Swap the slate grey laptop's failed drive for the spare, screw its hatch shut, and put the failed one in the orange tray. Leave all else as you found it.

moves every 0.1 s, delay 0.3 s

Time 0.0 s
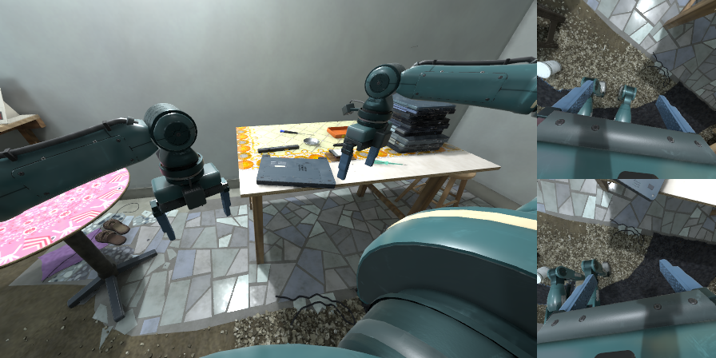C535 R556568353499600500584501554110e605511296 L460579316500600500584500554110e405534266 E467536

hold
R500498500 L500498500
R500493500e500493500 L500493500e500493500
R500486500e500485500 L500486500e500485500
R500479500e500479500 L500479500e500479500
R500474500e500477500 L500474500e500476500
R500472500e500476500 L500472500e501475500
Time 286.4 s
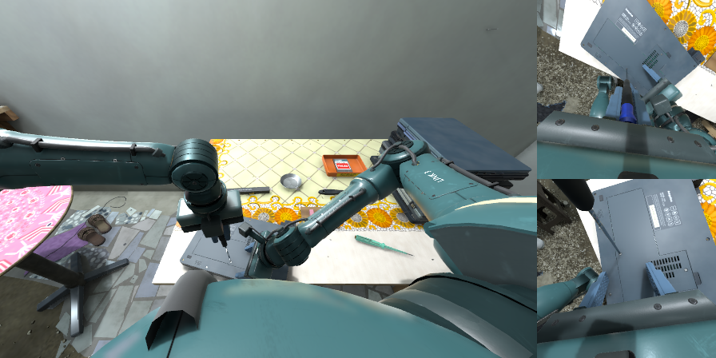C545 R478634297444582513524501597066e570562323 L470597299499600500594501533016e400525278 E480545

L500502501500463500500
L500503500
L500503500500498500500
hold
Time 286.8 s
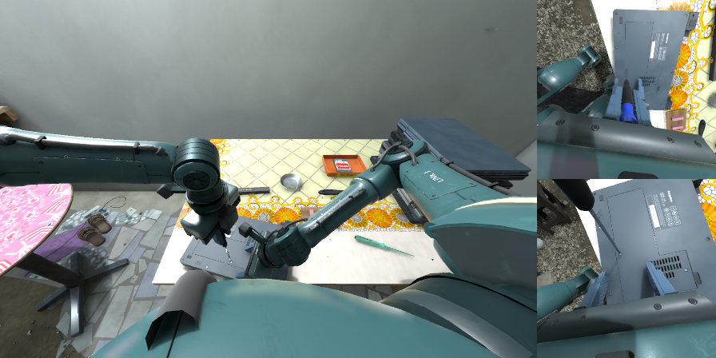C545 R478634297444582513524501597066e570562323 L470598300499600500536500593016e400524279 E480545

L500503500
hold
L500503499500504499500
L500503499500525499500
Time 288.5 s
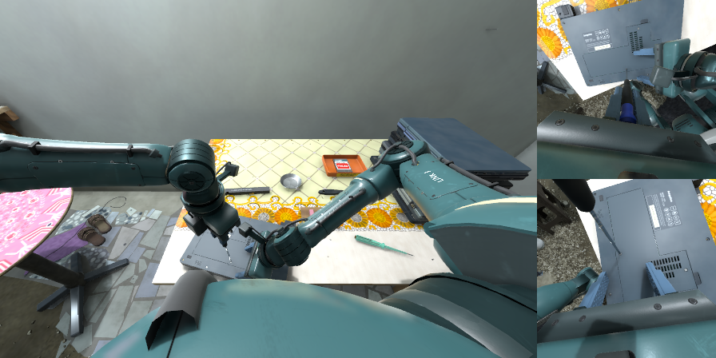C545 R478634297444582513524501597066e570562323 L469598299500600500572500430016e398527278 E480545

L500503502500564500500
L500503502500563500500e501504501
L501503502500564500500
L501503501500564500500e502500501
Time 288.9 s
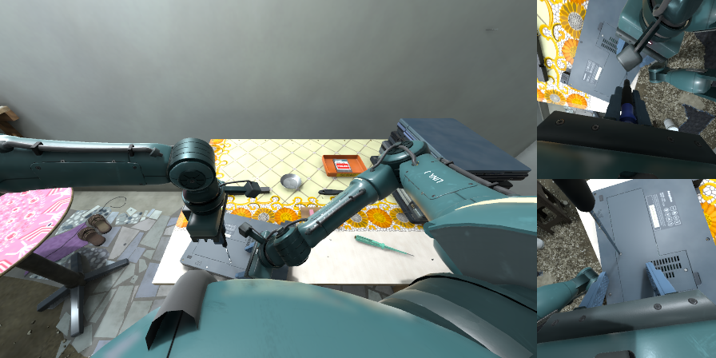C545 R478635297444582513524501597066e570562323 L468598300500600500478499402016e398529278 E480545

L502503501500564500500
L502503501500564500500
L502503500500564500500
L501503500500563499500e500502500
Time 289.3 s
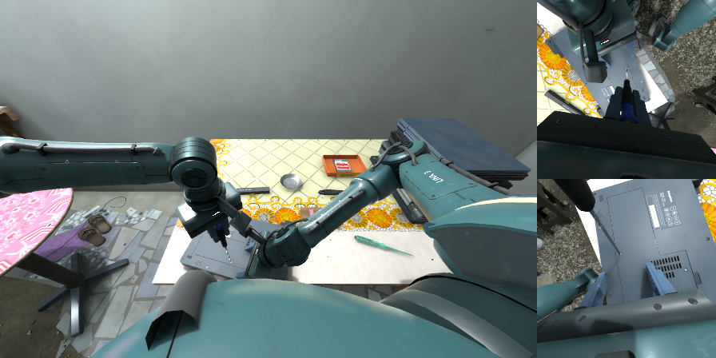C545 R478634297444582513524501597066e570562323 L469598301499600500411499455016e399529279 E480545

L501503500499564499500
L502503499499559500500
L501501499500535500500
L500500500500506499500
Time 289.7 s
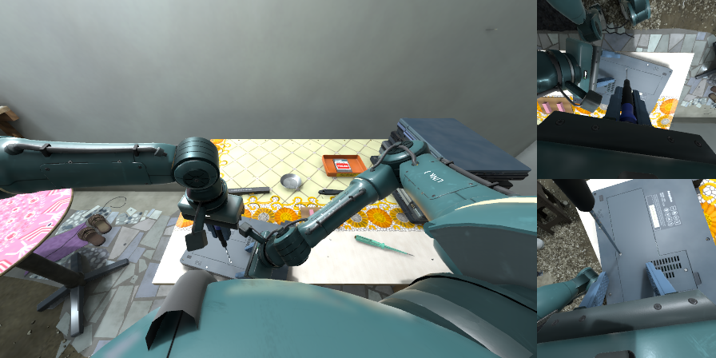C545 R478635297444582513524501597066e570562323 L469598301499600500409499542016e399530279 E480545

L499499501500474499500e499498499
L499499501500452500500
L499500500500441500500
L498500500500439500500e499497499
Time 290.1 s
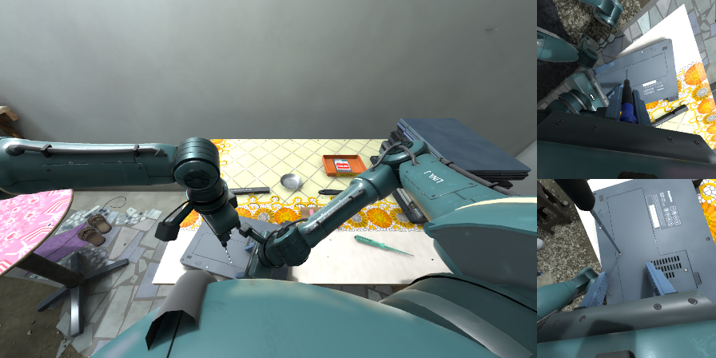C545 R478635297444582513524501597066e570562323 L470598301499600500432500573016e399530279 E480545

L498500500501438500500
L498500500501438500500
L498500499500438500500e499497499
L498500499500438500500
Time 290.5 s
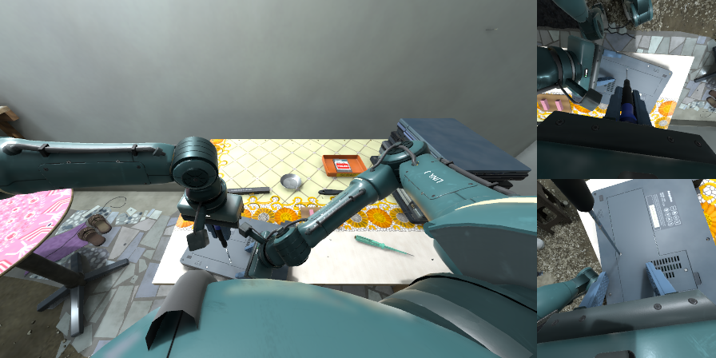C545 R478635297444582513524501597066e570562323 L469598301500600500400500506016e399529278 E480545

L499500499500438500500
L499501498500439500500e499497499
L499500498500439500500
L500500499500438500500
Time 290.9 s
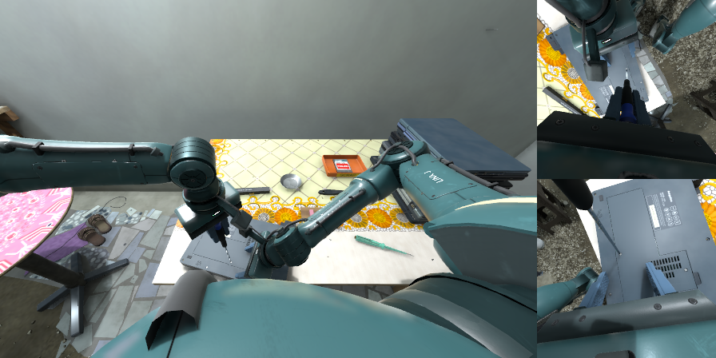C545 R478635297444582513524501597066e570562323 L469598300499600500433500426016e398528278 E480545

L501500499500439500500e501495500
L501500499500439500500
L501500499501438500500
L501500499501438500500
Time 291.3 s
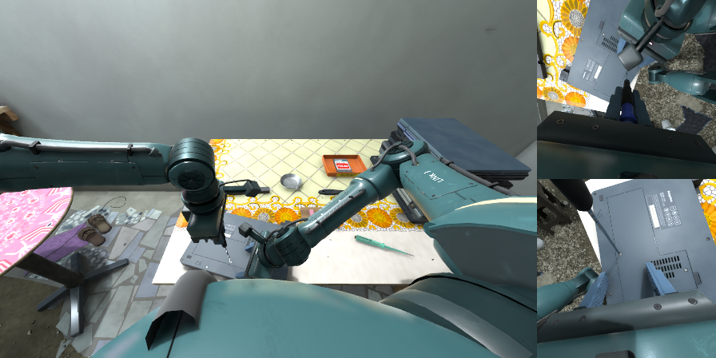C545 R478634297444582513524501597066e570562323 L468597300499600500515500401016e398527278 E480545

L501500499500438500500e501494500
L502500499500438499500
L502500500501438500500
L502500501500438500500
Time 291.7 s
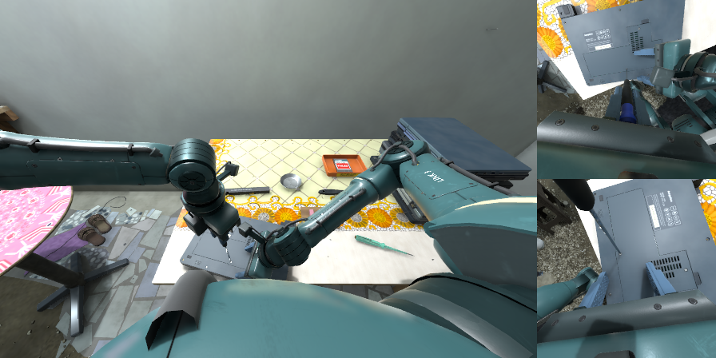C545 R478634297444582513524501597066e570562323 L469597299499600500591501458016e399525278 E480545

L501500501500438500500e503495501
L501500501501438499500
L501500502501438500500
L501501502500442500500e503497501
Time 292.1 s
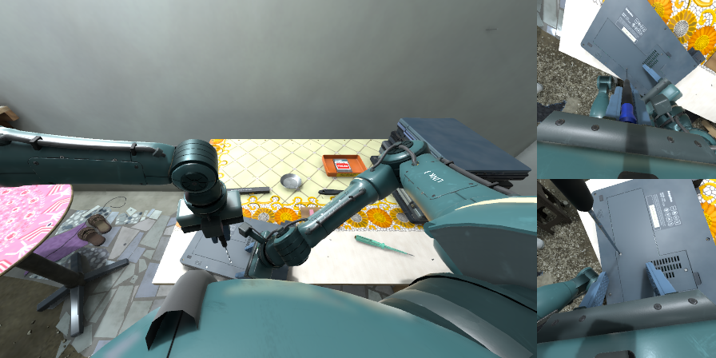C545 R478634297444582513524501597066e570562323 L470597299499600500594501533016e400524278 E480545

L501502501500463500500
L500503500500485500500
L500503500
hold
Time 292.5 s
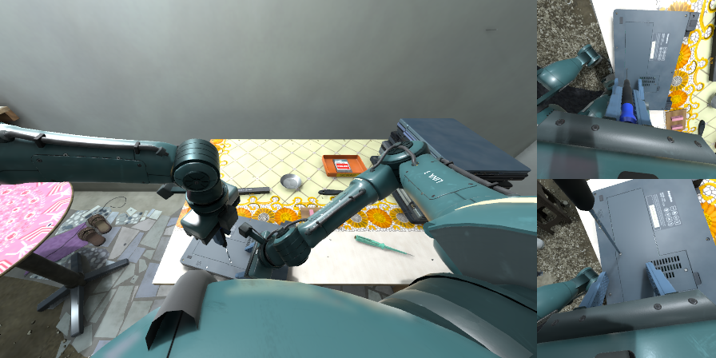C545 R478635297444582513524501597066e570562323 L470598300499600500528500596016e401522279 E480545

hold
L499503499500526500500
L499503499500551500500e499504500
L498503499500563500500
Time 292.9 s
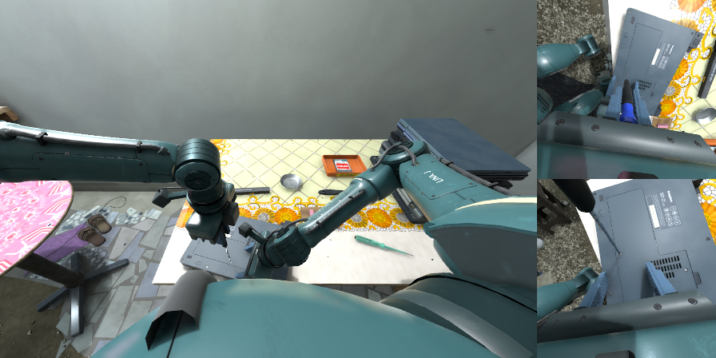C545 R478635297444582513524501597066e570562323 L470598300499600500522500597016e401522279 E480545

L498503499499563500500
L498503499499564500500e496506499
L498503499499563500500
L498503500499563500500e497503499
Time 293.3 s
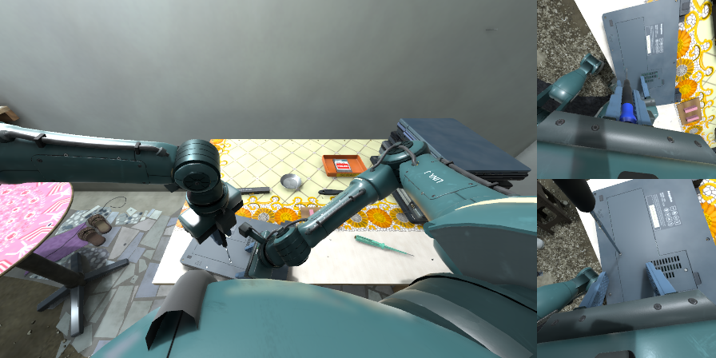C545 R478635297444582513524501597066e570562323 L470598299499600500571500571016e401523279 E480545

L498503500499564500500
L498503501499564500500
L498503501500563500500e497504499
L498503502500563500500
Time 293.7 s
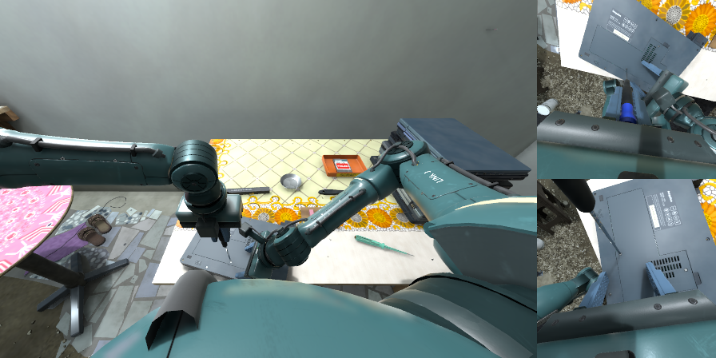C545 R478635297444582513524501597066e570562323 L469598299499600500597501478016e399525278 E480545

L498503502500563500500
L499503502499563500500e499503500
L499503502499563500500
L500503502500563500500
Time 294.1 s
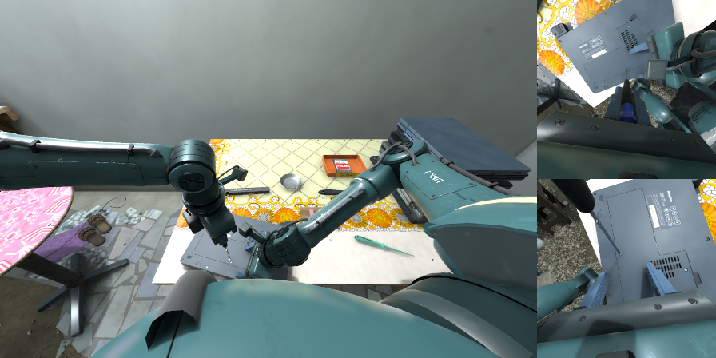C545 R478635297444582513524501597066e570562323 L468598300499600500544500410016e398527278 E480545

L501503502500563500500e501503501
L501503502500563500500
L501503502500563500500
L501503501500564500500
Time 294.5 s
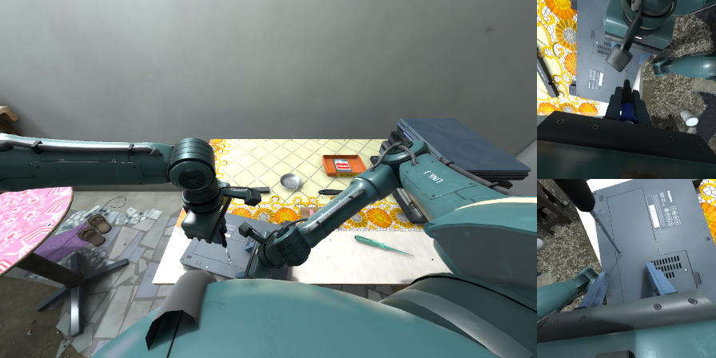C545 R478635297444582513524501597066e570562323 L468598300500600500467500406016e398527278 E480545

L502503501500563500500e501501501
L502503500500563500500
L502503500500563500500
L502503500499563500500
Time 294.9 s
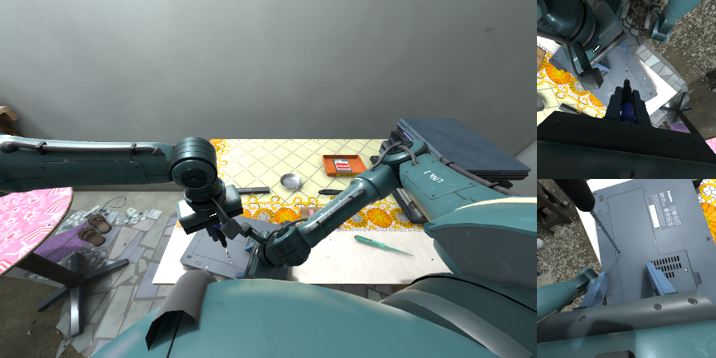C545 R478634297444582513524501597066e570562323 L469598301499600500406499467016e399529278 E480545

L501503500499559500500e501503501
L501501499500535499500
L500500500500505499500
L499499501500473500500
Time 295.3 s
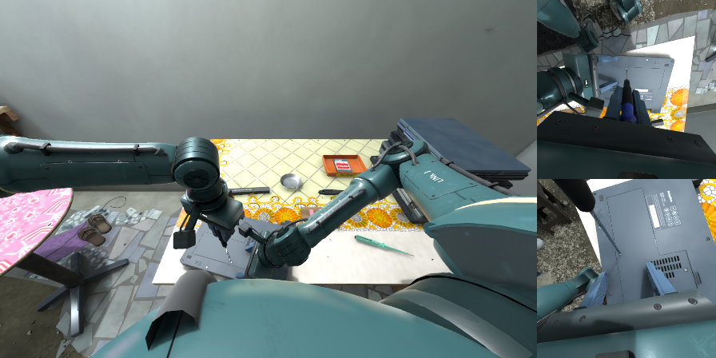C545 R478634297444582513524501597066e570562323 L470598301499600500415499553016e399529279 E480545

L499499501500451500500e501497500
L498500501501440500500
L498500501501438500500
L498500500500438500500e499497499
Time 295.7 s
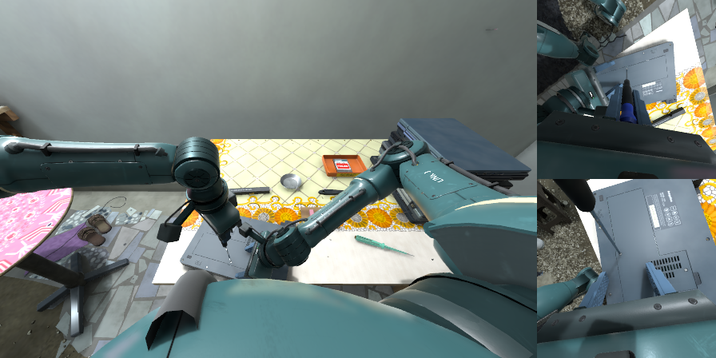C545 R478634297444582513524501597066e570562323 L470598301499600500418500557016e399529279 E480545

L498500499500439500500
L498500499500439500500
L498500499501438500500e499496499
L499500499501438500500
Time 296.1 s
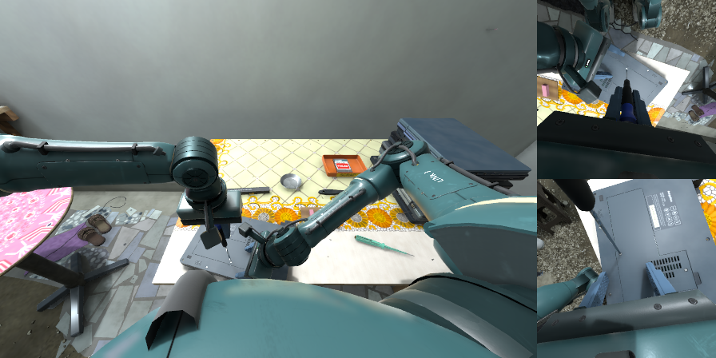C545 R478634297444582513524501597066e570562323 L469597301499600500404499473016e399528278 E480545

L499500499500438500500e499496499
L500500498500438500500
L500500498500438500500e499495499
L501500498500439500500
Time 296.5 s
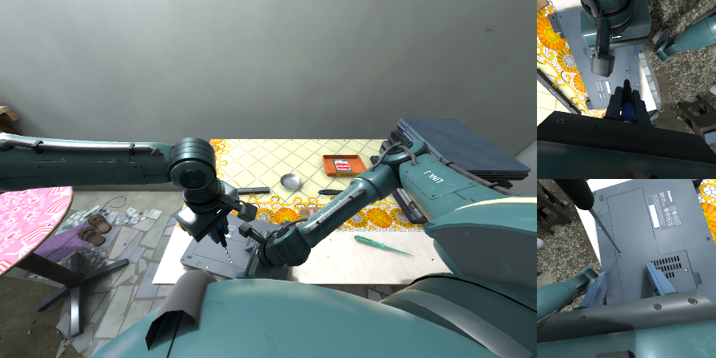C545 R478635297444582513524501597066e570562323 L468598300499600500460500408016e398527278 E480545

L500500499500438500500
L501500499501438500500e501495500
L501500499501438500500
L502500499501439500500
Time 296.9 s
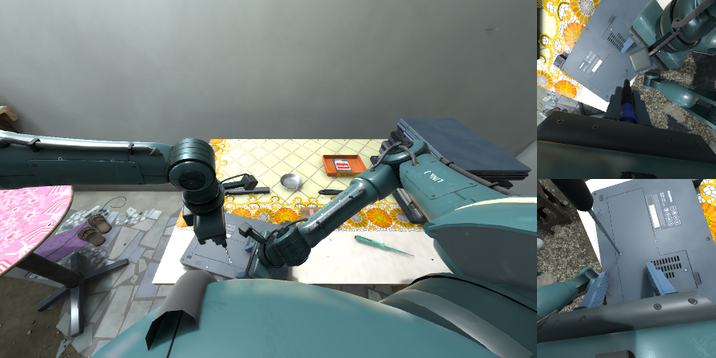C545 R478635297444582513524501597066e570562323 L468598299499600500536500407016e399525278 E480545

L502501500500439499500e502496500
L502500500500439499500
L502500501500438500500
L501500501501439500500
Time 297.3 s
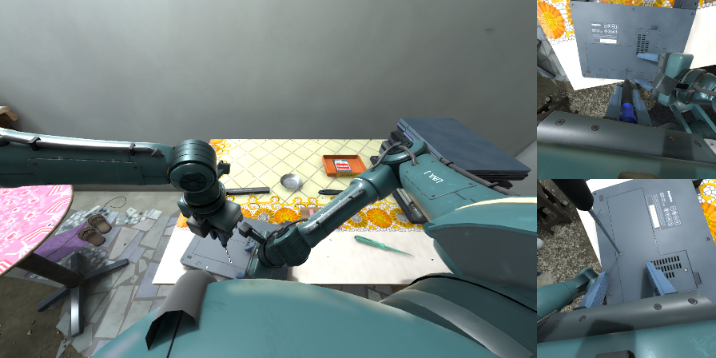C545 R478635297444582513524501597066e570562323 L469598299499600500595501469016e399524278 E480545

L501500502501438500500e504494501
L501500502501439500500
L501500502500442499500
L500502501500462499500
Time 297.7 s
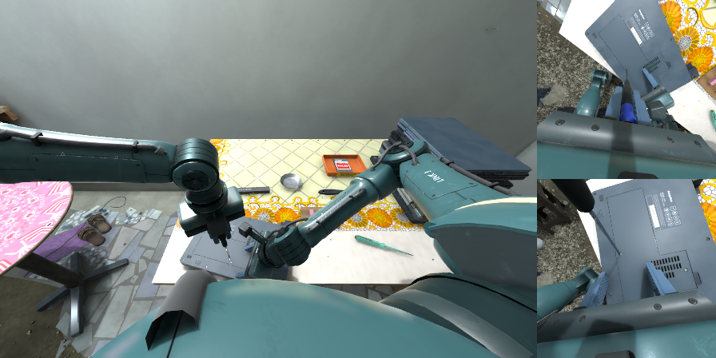C545 R478634297444582513524501597066e570562323 L470597299499600500585501553016e401522278 E480545

L500504500
Le503498501
L500503500500500500500
hold
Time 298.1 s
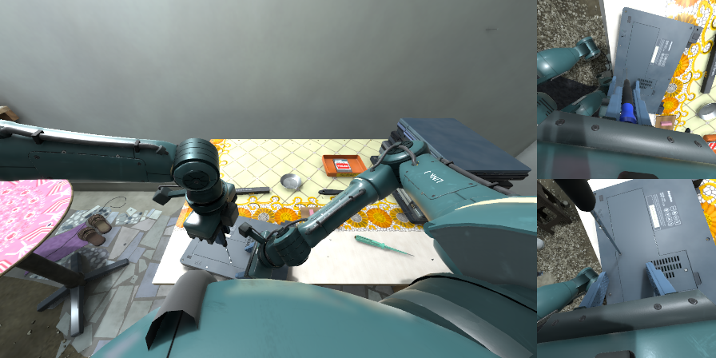C545 R478635297444582513524501597066e570562323 L470598300500600500524500597016e401521279 E480545

hold
L499503499500525500500
L499503498500550500500
L498503498499563500500e498506500
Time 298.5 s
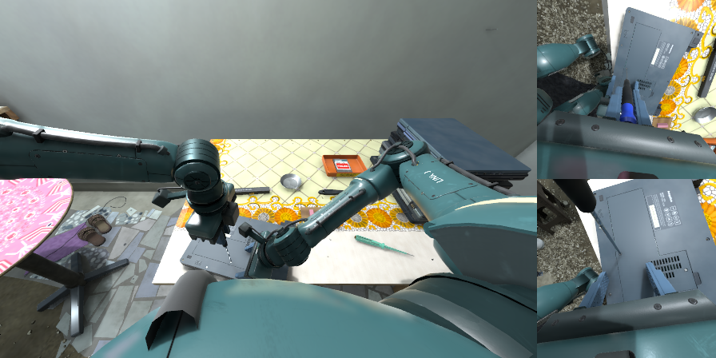C545 R478635297444582513524501597066e570562323 L470598300500600500523500597016e402520279 E480545

L498503499499563500500
L498503499499564500500
L498503499500564500500e499506500
L498503500500563500500
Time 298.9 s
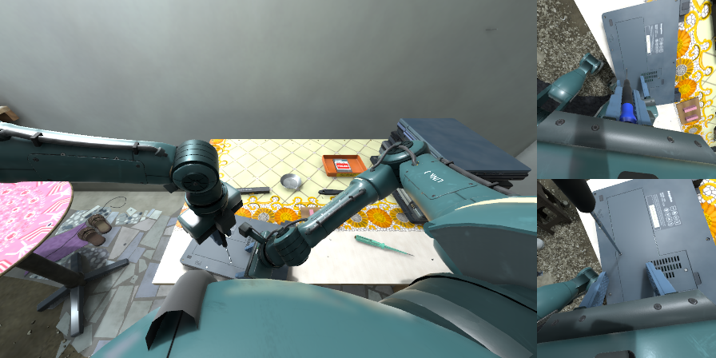C545 R478635297444582513524501597066e570562323 L470598299500600500578500563016e400522278 E480545

L497503501500563500500
L497503501500563500500e498503499
L498503501500563501500
L499503502500563501500
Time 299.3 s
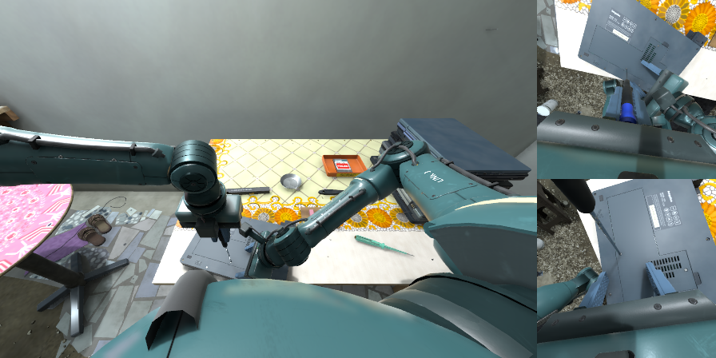C545 R478634297444582513524501597066e570562323 L469598299500600500598500478016e399524278 E480545

L499503502500564501500
L499503502500564500500e499504500
L499503502500563500500
L500503503500563500500
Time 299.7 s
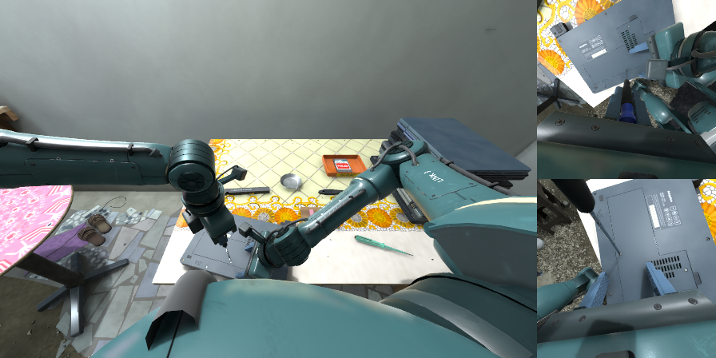C545 R478634297444582513524501597066e570562323 L468598300499600500544500410016e399526278 E480545

L500503503500564500500e501504501
L501503502500564500500
L501503502500563500500
L502503501500563500500e503503502
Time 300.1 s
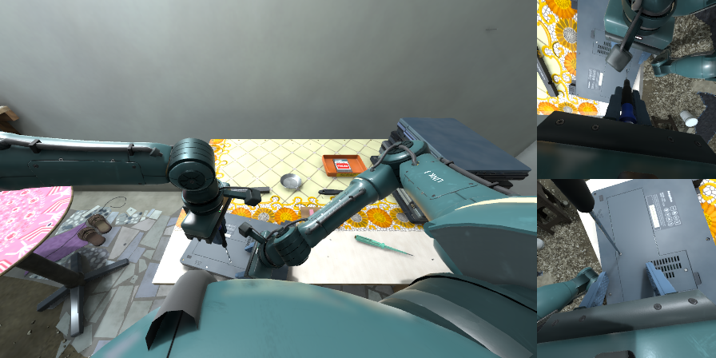C545 R478634297444582513524501597066e570562323 L468598300500600500457500410016e399527278 E480545

L502503501500564500500
L502503500500564500500
L502503500500563500500e501503501
L502503500499563500500
